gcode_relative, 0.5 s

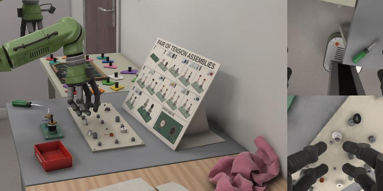R 503 -152 58, 16 -17 -97, 73 68 0, 21, tips 18 -18 147, 18 18 146, -18 18 147, -18 -18 146. L 369 198 201, 0 0 -100, 20 -98 0, 126, tips 18 74 147, 18 -74 147, -18 -74 147, -18 74 147. Base. Camera 261 -1535 587, 28 90 -32, 96 -29 2

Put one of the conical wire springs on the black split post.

T1 G91 G1 X6.4 Y-0.7 Z-8.5 A0.0 B-0.2 C-2.1 S21.2
